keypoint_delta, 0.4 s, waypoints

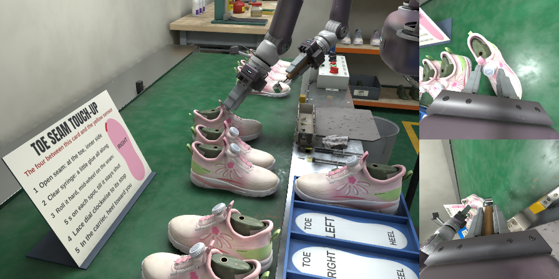R 287 384 1246, -71 60 -36, 54 80 27, 22. L 65 411 1021, -58 79 -19, 35 45 82, 36. Base. Camera 512, 0 46 89, 100 0 0

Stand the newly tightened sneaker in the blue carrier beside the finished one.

R500499500504509504494494499 L508490502482489508518511492 B500500501
